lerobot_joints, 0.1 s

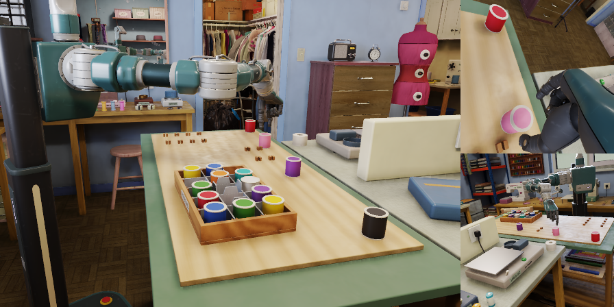R joints 86 55 -86 85 81 -55 12, 653 -249 103, -1 0 -100, 94 33 -1, 40, tips 15 9 124, 15 84 125, 6 43 74, -10 41 66, -21 40 59. Torso joints 688. Base. Camera -282 -1132 369, 63 72 -29, 76 -65 1
{"j1.pos": 86.5, "j2.pos": 55.4, "j3.pos": -85.9, "j4.pos": 84.9, "j5.pos": 80.6, "j6.pos": -55.1, "j7.pos": 12.3, "grip.pos": 41, "thumb_x.pos": 15.0, "thumb_y.pos": 9.1, "thumb_z.pos": 124.3, "index_x.pos": 15.3, "index_y.pos": 84.0, "index_z.pos": 125.4, "middle_x.pos": 6.5, "middle_y.pos": 43.3, "middle_z.pos": 73.9, "ring_x.pos": -9.8, "ring_y.pos": 40.7, "ring_z.pos": 65.8, "little_x.pos": -21.2, "little_y.pos": 39.5, "little_z.pos": 58.9, "t1.pos": 688.0, "forward.pos": 0.0, "left.pos": 0.0, "turn_left.pos": 0.0}

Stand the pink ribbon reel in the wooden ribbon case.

{"j1.pos": 85.9, "j2.pos": 55.3, "j3.pos": -86.0, "j4.pos": 84.8, "j5.pos": 80.3, "j6.pos": -54.5, "j7.pos": 12.4, "grip.pos": 41, "thumb_x.pos": 15.0, "thumb_y.pos": 9.1, "thumb_z.pos": 124.4, "index_x.pos": 15.4, "index_y.pos": 84.1, "index_z.pos": 125.4, "middle_x.pos": 6.5, "middle_y.pos": 43.3, "middle_z.pos": 74.0, "ring_x.pos": -9.8, "ring_y.pos": 40.6, "ring_z.pos": 65.8, "little_x.pos": -21.8, "little_y.pos": 39.6, "little_z.pos": 58.4, "t1.pos": 687.9, "forward.pos": 0.0, "left.pos": 0.0, "turn_left.pos": 0.0}
